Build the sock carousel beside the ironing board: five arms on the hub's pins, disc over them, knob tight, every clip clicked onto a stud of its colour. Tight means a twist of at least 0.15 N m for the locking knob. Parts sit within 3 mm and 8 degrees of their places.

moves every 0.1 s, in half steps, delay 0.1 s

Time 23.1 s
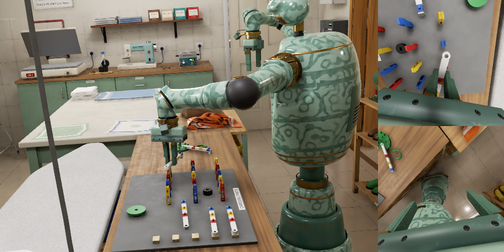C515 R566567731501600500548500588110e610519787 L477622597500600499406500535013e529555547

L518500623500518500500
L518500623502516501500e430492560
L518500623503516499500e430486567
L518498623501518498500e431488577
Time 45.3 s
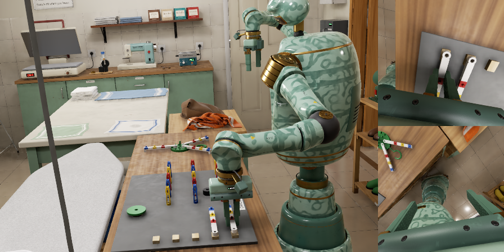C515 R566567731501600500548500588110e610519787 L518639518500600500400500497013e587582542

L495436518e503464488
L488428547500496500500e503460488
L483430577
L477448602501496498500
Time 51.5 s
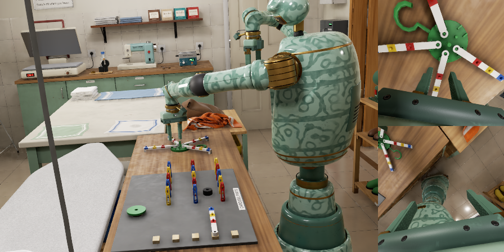C515 R566567731501600499548500588110e610519787 L475636717500600500407500463036e503563650

L512432415500466500500
L517452392501458498500
L519472382499454497500
L519486379499452497500
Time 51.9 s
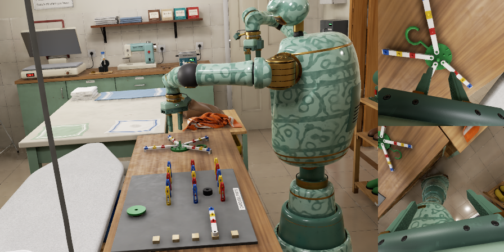C515 R566567731501600499548500588110e610519787 L478623698499600501420500440036e494552625

L518494376498450499500
L518498376498450499500
L518500376499450497500
L521500375499450497500
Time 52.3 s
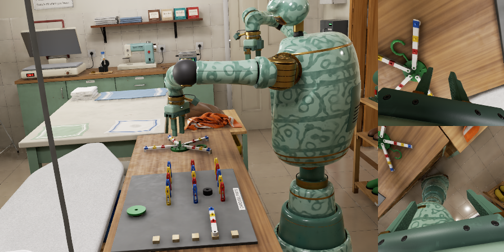C515 R566567731501600499548500588110e610519787 L482622671499600501448500415036e495547598

L521500375498450499500e533490386
L521500375498450499500e543496390
L519502374498450499500e554506387
L519502374499450497500
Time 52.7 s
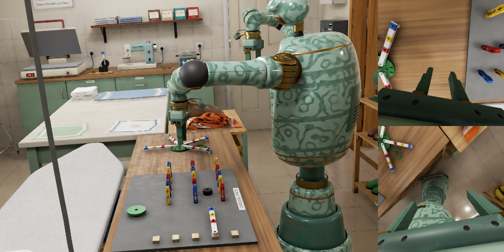C515 R566567731501600499548500588110e610519787 L486622644499600501483500402036e505547573

L519500374499450497500
L521500375498450499500
L522502374498450499500
L520502373498450499500
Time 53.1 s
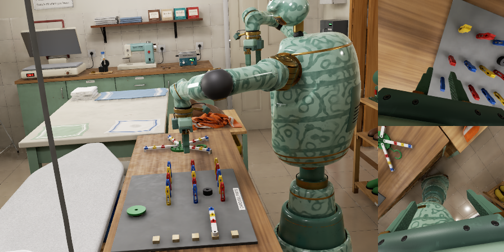C515 R566567731501600499548500588110e610519787 L490622618500600501520501402036e525554550

L520502373498450499500
L521502375498450499500
L521502375497450498500e605538463
L520502373497448498500e600536474
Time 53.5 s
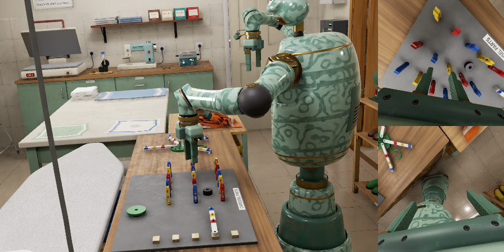C515 R566567731501600499548500588110e610519787 L494622591500600501554501416036e549564539

L521502375498450499500e592526483
L522502374498450499500e583518489
L520500373498450499500e570514495
L519500374498450499500e559506498
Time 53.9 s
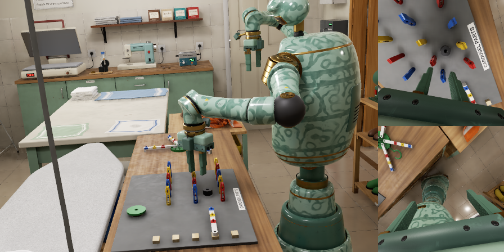C515 R566567731501600499548500588110e610519787 L498622564500600501581501442036e568569536

L522502374497450501500e548504500
L522506374497448501500e537510502
L521510380498450499500e522508502
L518516388498456499500e511506502
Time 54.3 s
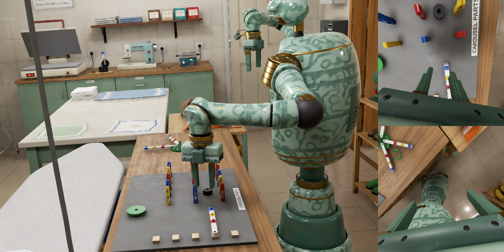C515 R566567731501600499548500588110e610519787 L502623537500600501597501476036e576570537

L516526405498462499500e505512503
L513534432497472501500e498518503
L508534455496482500500
L505528477
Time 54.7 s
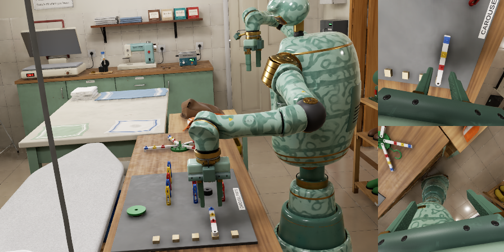C515 R566567731501600500548500588110e610519787 L505629520500600501600500501036e576573537

L503516492
L501506498
hold
hold
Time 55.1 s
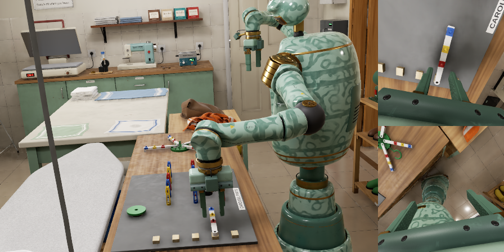C515 R566567731501600500548500588110e610519787 L506632518500600500600500503036e576574537

L500508500
L500518500
L502530501
L502538501e498522506
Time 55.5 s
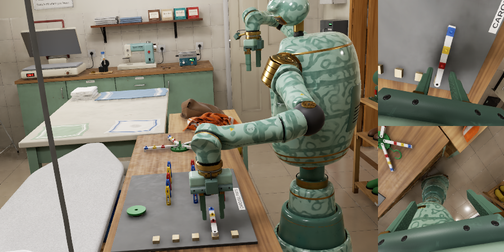C515 R566567731501600500548500588110e610519787 L506636518500600500600500503036e575575538

L501532503e498520506
L500520500e500514504
L500508500
L502502501
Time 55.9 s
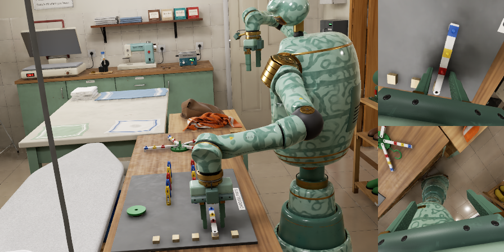C515 R566567731501600500548500588110e610519787 L505641518500600500600500503036e575579539

hold
hold
L500500500502500501464
hold
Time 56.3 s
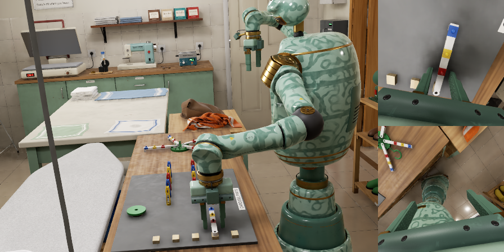C515 R566567731501600500548500588110e610519787 L506641518500600500600500503024e575579539

L500500500500500500500
hold
L500498500
L500488500
L500476500
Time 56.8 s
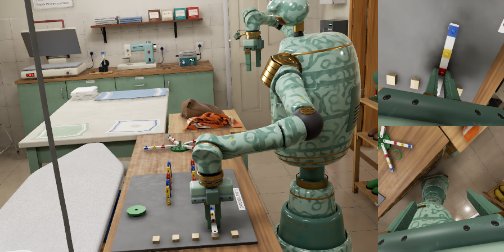C515 R566567731501600500548500588110e610519787 L505640518500600500600500503013e575578539

L500456500
L500438507500504500500e504476493
L494432539500524500500e506476494
L485438574500544500500e502474494
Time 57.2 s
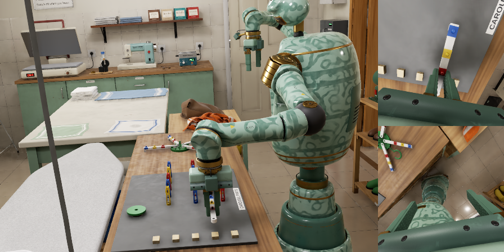C515 R566567731501600500548500588110e610519787 L505629522499600500600501495013e576573537

L481456600501558498500e489482495
L478476615501566498500e481490497
L478488622501570498500e472498499
L479494625503572499500e460498500
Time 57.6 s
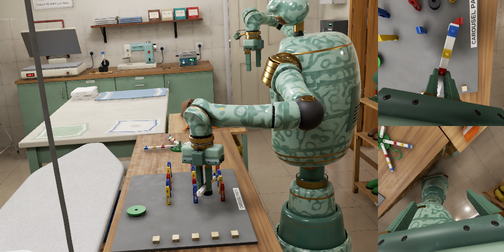C515 R566567731501600500548500588110e610519787 L501622545500600499587500450013e573571537

L477498623503572499500e450496501
L477498623503572499500e436492504
L478498626503574499500e426490507
L478500626502572501500e416482512
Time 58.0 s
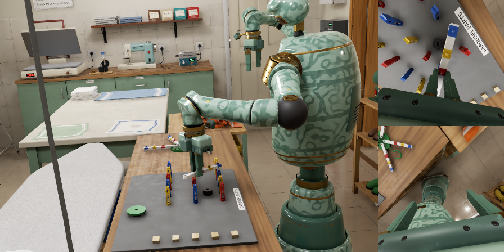C515 R566567731501600500548500588110e610519787 L496622572500600500548500412013e559569537

L477498623502572501500e407472518
L477498623500572500500e396462528
L477498623500572500500e388448540
L476498625503572499500
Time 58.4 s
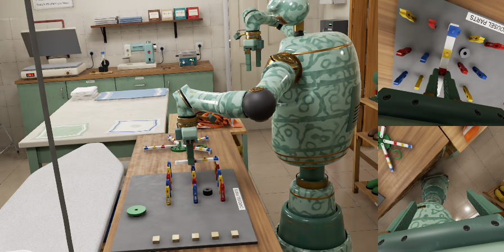C515 R566567731501600500548500588110e610519787 L491622599500600499496499400013e537560543

L479498625503572499500
L479496625502572501500
L478496626502572501500
L478498626503572499500
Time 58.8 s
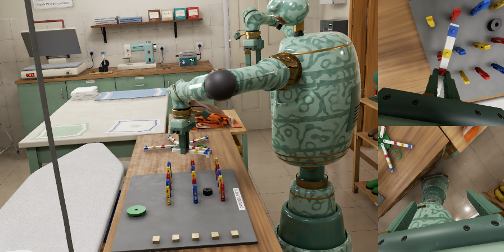C515 R566567731501600500548500588110e610519787 L487622626500600499445499416013e513548561

L479498625503572499500
L479498625502572501500
L478498626502572501500
L479500625502572501500
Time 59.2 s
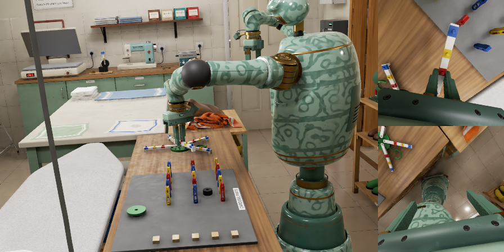C515 R566567731501600500548500588110e610519787 L482622652500600499410500457013e499545585

L480508623502572501500
L479518620502570501500
L480532608502564501500
L484544595502556501500
